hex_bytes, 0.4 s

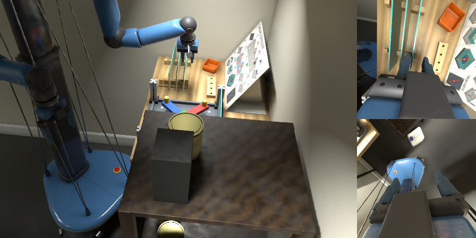R -402 855 830, 12 99 -8, -55 0 -84, 94. L 65 882 1359, 4 95 30, 99 0 -11, 34. Base. Camera 1043, 2 69 73, 100 -2 0

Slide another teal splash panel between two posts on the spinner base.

800800800800800800000B256169AA80B89F804A46800800800
